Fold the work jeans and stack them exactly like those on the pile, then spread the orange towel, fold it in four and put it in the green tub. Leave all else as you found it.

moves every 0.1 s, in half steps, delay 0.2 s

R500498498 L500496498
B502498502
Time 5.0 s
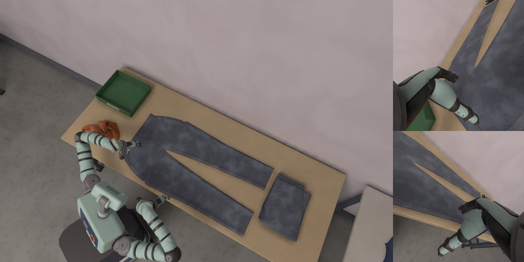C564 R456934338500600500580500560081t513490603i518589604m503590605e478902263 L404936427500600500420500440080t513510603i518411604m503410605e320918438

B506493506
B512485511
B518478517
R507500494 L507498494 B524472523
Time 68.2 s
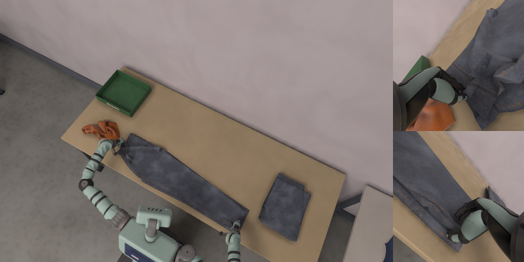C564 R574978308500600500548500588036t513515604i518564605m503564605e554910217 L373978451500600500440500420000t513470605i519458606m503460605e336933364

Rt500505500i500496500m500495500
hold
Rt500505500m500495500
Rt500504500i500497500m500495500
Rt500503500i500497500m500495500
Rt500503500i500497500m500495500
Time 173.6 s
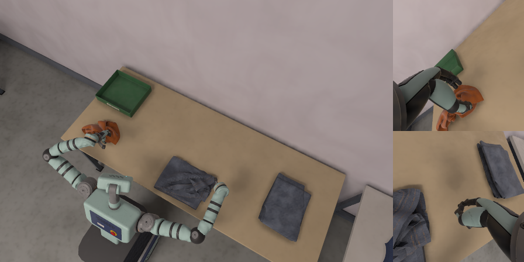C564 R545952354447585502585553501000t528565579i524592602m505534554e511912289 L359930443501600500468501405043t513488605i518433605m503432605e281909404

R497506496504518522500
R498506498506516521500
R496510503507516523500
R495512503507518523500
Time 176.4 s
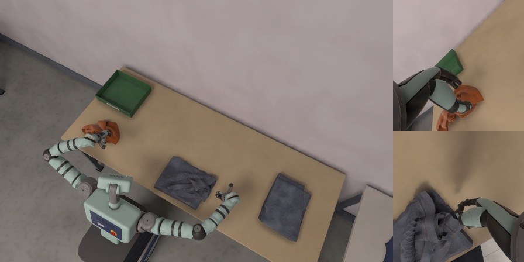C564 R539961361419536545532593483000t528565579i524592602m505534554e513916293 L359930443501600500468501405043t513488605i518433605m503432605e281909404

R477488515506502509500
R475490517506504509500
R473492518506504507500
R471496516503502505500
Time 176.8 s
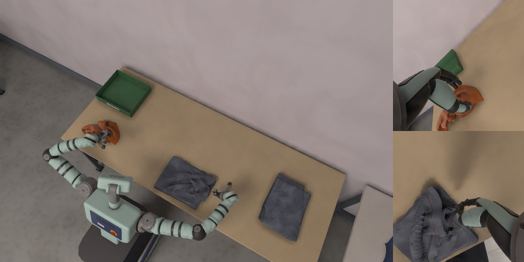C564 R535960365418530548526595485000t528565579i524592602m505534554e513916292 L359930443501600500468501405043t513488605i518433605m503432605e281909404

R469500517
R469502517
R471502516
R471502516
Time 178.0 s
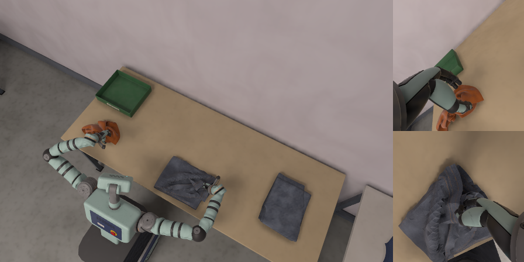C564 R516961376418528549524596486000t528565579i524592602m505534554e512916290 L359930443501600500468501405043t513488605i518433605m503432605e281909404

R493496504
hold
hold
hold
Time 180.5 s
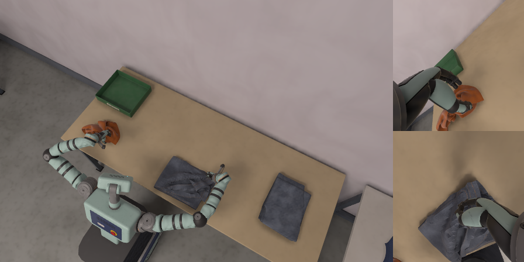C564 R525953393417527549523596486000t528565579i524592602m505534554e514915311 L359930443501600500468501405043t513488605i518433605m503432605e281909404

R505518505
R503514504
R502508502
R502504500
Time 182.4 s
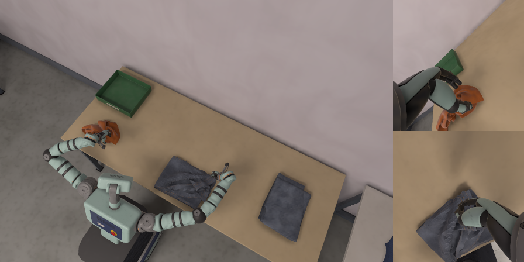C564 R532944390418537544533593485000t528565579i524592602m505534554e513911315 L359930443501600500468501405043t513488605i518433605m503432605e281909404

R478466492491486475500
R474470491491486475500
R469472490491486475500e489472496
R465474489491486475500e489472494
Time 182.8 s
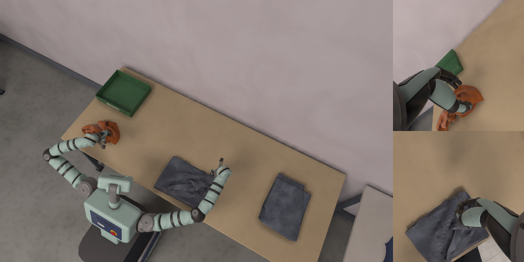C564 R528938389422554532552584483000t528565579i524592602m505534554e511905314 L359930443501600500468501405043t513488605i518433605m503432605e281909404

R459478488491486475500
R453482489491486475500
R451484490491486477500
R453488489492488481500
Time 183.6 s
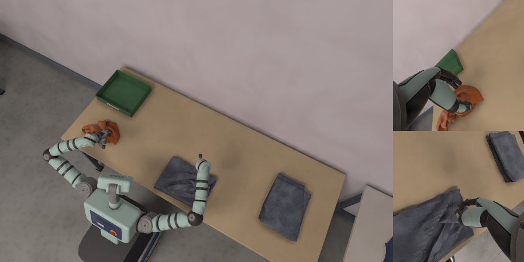C564 R511932384442580510579559487000t528565579i524592602m505534554e507898309 L359930443501600500468501405043t513488605i518433605m503432605e281909404

hold
hold
hold
hold
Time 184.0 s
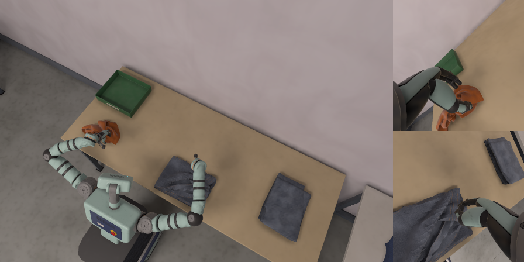C564 R509932384444582509581557488000t528565579i524592602m505534554e507898309 L359930443501600500468501405043t513488605i518433605m503432605e281909404

hold
R500498498
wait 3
Rt500497504i499500500m500499501
Rt498482517i497499501m500499516
Rt493455527i495498502m499516541
Rt489433520i495497502m499541547
Rt488444507m499551533
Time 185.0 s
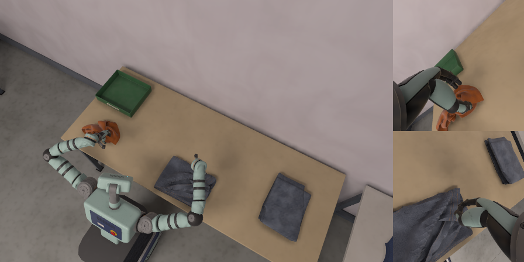C564 R509932384444582509581557488000t527556590i522592603m505532564e507898309 L359930443501600500468501405043t513488605i518433605m503432605e281909404

Rt490464497m500537511
Rm500522500
Rm500511499
hold
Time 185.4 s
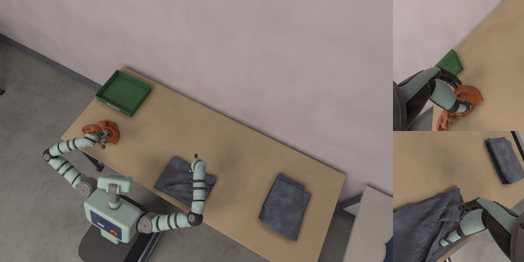C564 R509932384444582509581557488079t514493604i518589604m504581606e507898309 L359930443501600500468501405043t513488605i518433605m503432605e281909404

R498498498
R495498503502500502500
R488500511505502503500
R482500520509506506500e500500510
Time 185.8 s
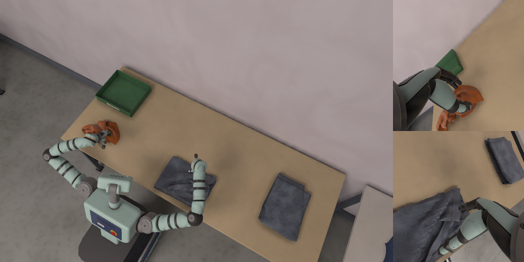C564 R508932384443582509581557488081t512490603i518589604m504590605e507898309 L359930443501600500468501405043t513488605i518433605m503432605e281909404

R473500528514508509500e500500508
R466502535519512512500e502504510
R458500543522516518500e502504512
R447496550523518524500e502506512
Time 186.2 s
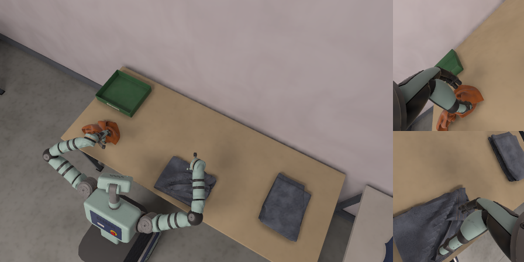C564 R504933390440578519577563489081t512489603i518589604m504590605e508898310 L359930443501600500468501405043t513488605i518433605m503432605e281909404

R436492554527524531500e503508514
R426484558527530541500e502508512
R420474559525536552500e503508516
R414466561523540563500e505512513
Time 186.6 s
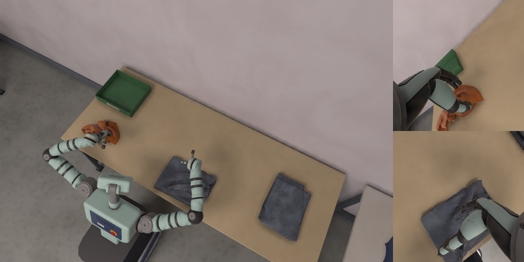C564 R491932403431559542561579490081t512489603i518589604m504590605e508899313 L359930443501600500468501405043t513488605i518433605m503432605e281909404

R414458557520546576500e505512513
R419448551510550588500
R426440548502554600500
R437438544492556612500
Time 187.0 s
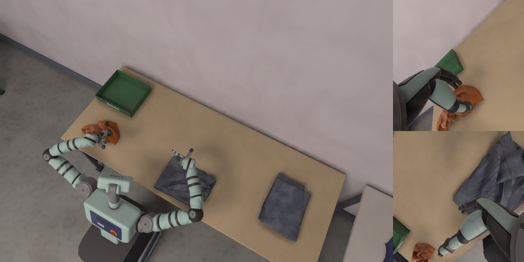C564 R472923417431515571511599490081t512489603i518589604m504590605e509901315 L359930443501600500468501405043t513488605i518433605m503432605e281909404

R455440538482554620500
R474448532473554628500
R489460527465554636500
R502478522459552639500
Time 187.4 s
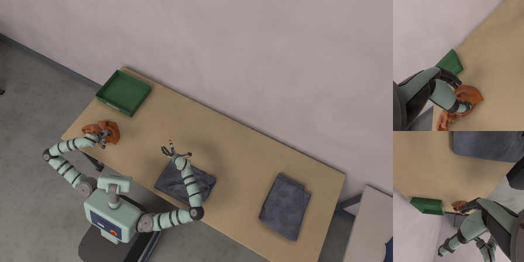C564 R461909428472480594429570494081t512489603i518589604m504590605e510904318 L359930443501600500468501405043t513488605i518433605m503432605e281909404

R514498518455550640500
R520514510453548640500e508528517
R519524502453550638500e504518518
R507524493454550626500e498506521
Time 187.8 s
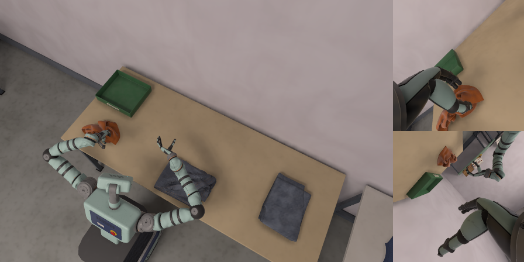C564 R464908434520513597406475523081t512489603i518589604m504590605e511908321 L359930443501600500468501405043t513488605i518433605m503432605e281909404

R490516482459548607500e490484520
R480514471459546588500
R472516461460544574500
R470520451460542561500
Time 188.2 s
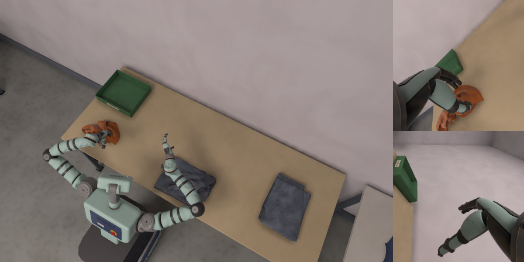C564 R465915431518564575471431566081t512489603i518589604m504590605e509906324 L359930443501600500468501405043t513488605i518433605m503432605e281909404

R470522443459542549500
R471522437461542539500e479466515
R474522432463538528500e479470515
R478518431465536519500e478470513
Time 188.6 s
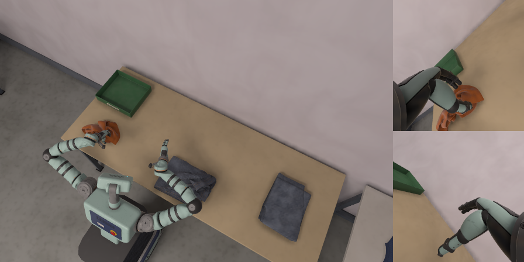C564 R458921419504588548523453585081t512489603i518589604m504590605e505898327 L359930443501600500468501405043t513488605i518433605m503432605e281909404

R480512431468532513500e480472510
R485510436471528506500e481474508
R490506441476524503500e482476504
R491502447480520500500e485482505
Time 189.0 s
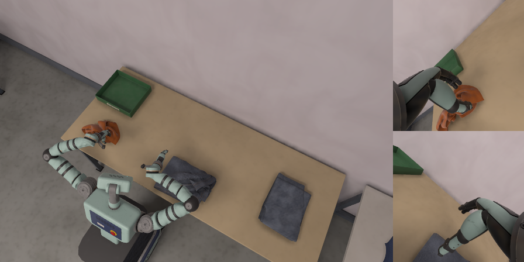C564 R453926404500597525550478584081t512489603i518589604m504590605e501892328 L359930443501600500468501405043t513488605i518433605m503432605e281909404

R493500455483516497500e486486509
R494498462487514497500e487488509
R496496470489510496500e491490506
R498496478493506497500e493494504
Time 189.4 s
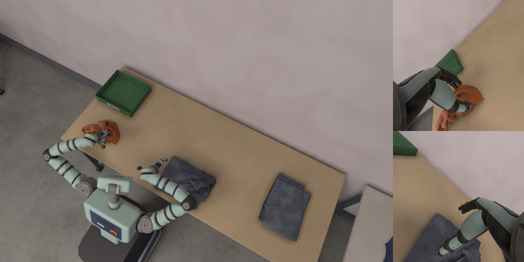C564 R452927393503599511562489578081t512489603i518589604m504590605e498888328 L359930443501600500468501405043t513488605i518433605m503432605e281909404

R500496488
R501496494498502498500
hold
hold
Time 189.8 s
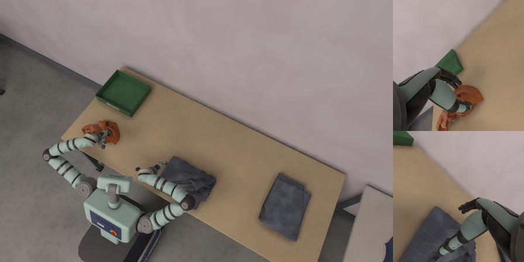C564 R451927390505600507565491575081t512489603i518589604m504590605e497887328 L359930443501600500468501405043t513488605i518433605m503432605e281909404

hold
B499502495
B499505486
B498508477
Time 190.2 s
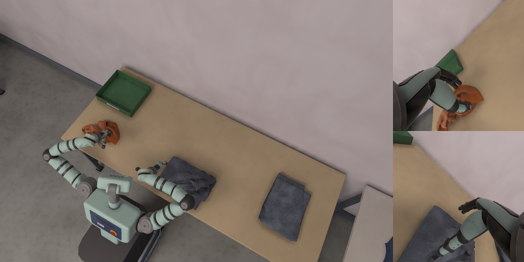C564 R452927389506600506565491575081t512489603i518589604m504590605e496887327 L359930443501600500468501405043t513488605i518433605m503432605e282909404

B497512468
B496515459
B495518450
B494521443
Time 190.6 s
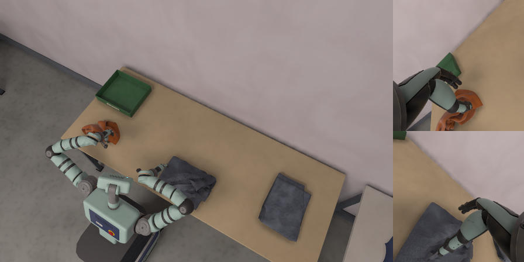C564 R454927384506600506571491569081t512489603i518589604m504590605e493887317 L366930445501600500460501408043t513488605i518433605m503432605e287909414

B494523437
B494525432
B494527427
B494528424
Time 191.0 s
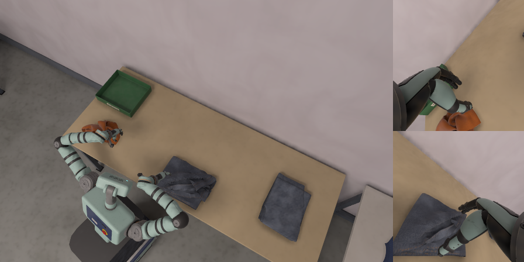C564 R458927370507600505583491555081t512489603i518589604m504590605e483887297 L382930446501600500444501417043t513488605i518433605m503432605e299909432

B493529422
B493529421
B494529421
B494529423
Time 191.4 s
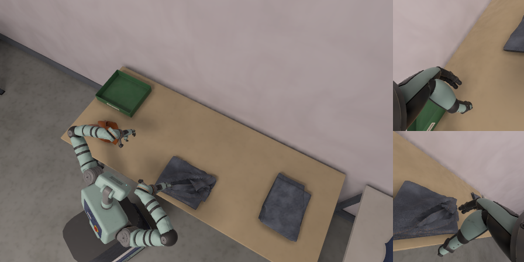C564 R459927353508600503594492534081t512489603i518589604m504590605e466887275 L403930444501600500426500432043t513488605i518433605m503432605e320909450

B493528426
B494526430
B494524435
B494522441
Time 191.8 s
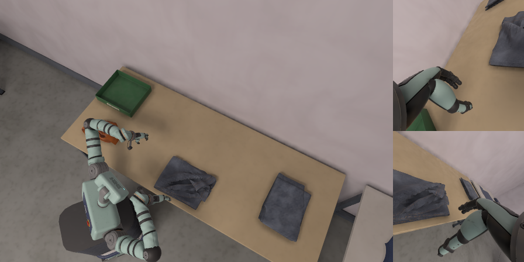C564 R455927336508600501599492511081t512489603i518589604m504590605e445887258 L423930438501600500413500451043t513488605i518433605m503432605e343909462

B495519447
B496516455
B497513464
B498510473
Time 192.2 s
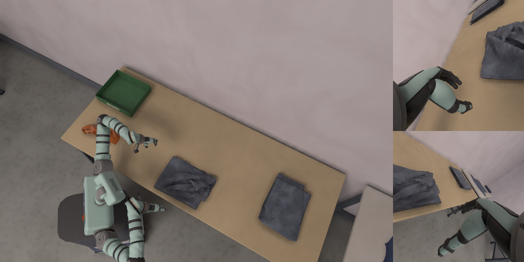C564 R450927324509600499599491494081t512489603i518589604m504590605e428887250 L436930430501600499405501468043t513488605i518433605m503432605e360909468

B498506483
B499503493
hold
hold
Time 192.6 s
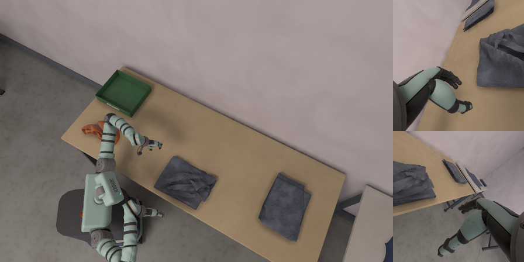C564 R448927319508600499599491487081t512489603i518589604m504590605e421887247 L442930426501600499403500474043t513488605i518433605m503432605e367909469

hold
R500508500500498500500t500506501i500496501m500495500 L500498500500504500500t500504500i500496500m501496500
R503522504500496500500i500495501 L502498502500510498500t500510500i500491500m501491500
R506538507500494500500t500504501m500495500 L507502503501514496500t500515500i500486500m500486500
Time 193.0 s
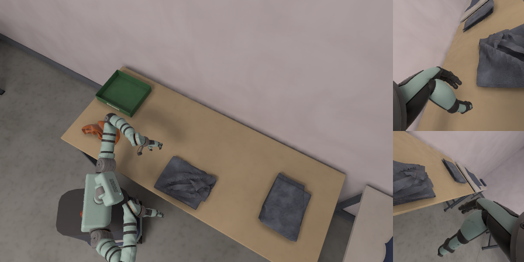C564 R448927319508600499599491487081t512490603i518589604m504590605e422887248 L442930426501600499403501475043t513489605i518432605m503432605e367909469

R506550511500492500500t500505501i500498501m500499500 L511506506501520496500t500513500i500488500m500488500
R509558514502490500500t500500501i500499500m500499500 L513510505501524496500
R508560521502490500500 L515512505501528496500
R507556525500490500500 L517516505501528496500
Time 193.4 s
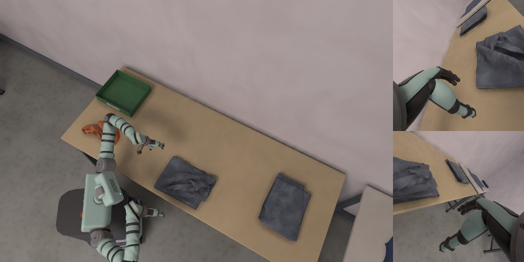C564 R450937321508600499599492492075t512496605i518584606m504585605e427893249 L444931427503600500401503488073t512504605i518418606m503418606e364912470

R508550527500490498500i500503499 L519518504499528494500
R506542531502492498500i500504499 L519520502499528494500
R505532536502494498500i500505498 L521520502499528494500
R499526545502498498500i500503499e530518549 L525522501499528494500
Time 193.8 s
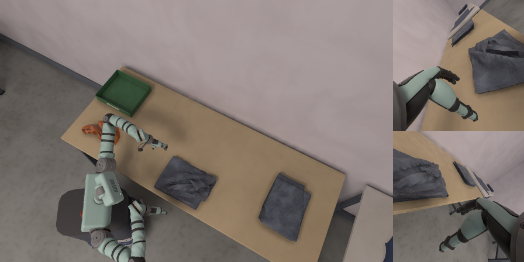C564 R452950327509600499600491499075t513495605i518580607m504584605e435899255 L449936428506600499401506510076t512505605i518416605m504417606e363913470

R493520557501502496500e528508568 L528524498499528494500
R485516568501504494500i500503499e521496590 L531528494499528494500
R481512577501504494500e514492597 L533532493497528495500
R478510582501504494500 L533534491496528493500
